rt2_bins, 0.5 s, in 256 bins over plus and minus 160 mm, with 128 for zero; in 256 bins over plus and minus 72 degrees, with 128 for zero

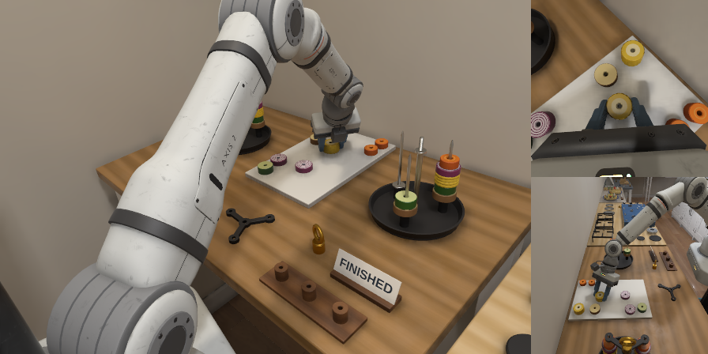R 667 431 891, 21 45 -87, 91 -42 0, 42. Base. Camera 72 -319 1393, 39 76 -52, 85 -52 -11

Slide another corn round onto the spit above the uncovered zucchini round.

0 128 127 144 128 128 128 167 128 128 128
